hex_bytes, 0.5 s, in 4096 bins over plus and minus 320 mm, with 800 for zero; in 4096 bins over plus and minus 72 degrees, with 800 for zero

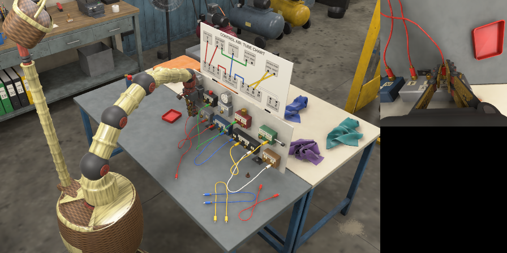R -6 1298 1803, 8 100 5, -63 1 78, 11. Base. Camera 1394, -1 61 79, 100 2 0

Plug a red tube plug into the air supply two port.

81C803802800800800FF4800800800
